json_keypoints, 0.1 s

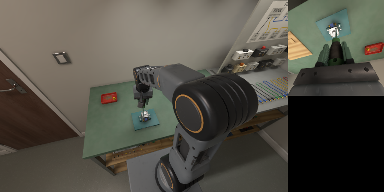R 408 47 236, 0 0 -100, 17 99 0, 31. Base. Head -15 47. Camera 16 146 715, 66 -18 -73, -26 -97 0
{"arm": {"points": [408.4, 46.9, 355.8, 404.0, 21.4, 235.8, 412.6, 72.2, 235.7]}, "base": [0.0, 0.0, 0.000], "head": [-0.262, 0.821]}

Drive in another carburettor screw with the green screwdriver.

{"arm": {"points": [408.8, 47.9, 352.7, 396.6, 29.5, 232.8, 420.6, 66.2, 232.7]}}
